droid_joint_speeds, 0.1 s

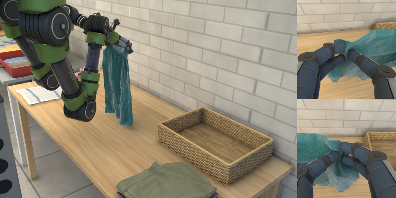R joints -29 16 142 13 -99 101, 533 -15 436, 84 -5 -54, 3 -99 13, 0, tips 0 -18 143, 12 -2 145, -12 -2 143. L joints 10 17 143 64 -108 98, 530 156 438, 76 -22 -61, -24 -97 5, 0, tips 0 9 145, 12 -8 146, -12 -8 147. Torso joints 670. Base. Camera -235 -1152 777, 57 72 -41, 79 -61 2

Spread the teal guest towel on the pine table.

[0.00, 0.00, 0.00, 0.00, 0.00, 0.00, 1.00, 0.000, 0.000, 0.000, 0.000, 0.000, 0.000, 0.000, 0.000, 0.000, 0.00, 0.00, 0.00, 0.00, 0.00, 0.00, 1.00, 0.000, 0.000, 0.000, 0.000, 0.000, 0.000, 0.000, 0.000, 0.000, 0.000, 0.000, 0.000, 0.00]
